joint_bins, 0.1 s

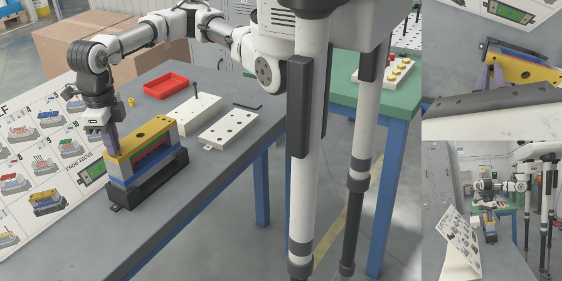R joints 25 91 -82 124 -84 96 -109, 555 239 160, 0 0 -100, 49 -87 0, 12. Torso joints 670. Base. Camera -157 702 698, 55 -62 -56, -79 -61 -10

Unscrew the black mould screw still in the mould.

128 127 129 128 128 129 93 1 128 128 128 128
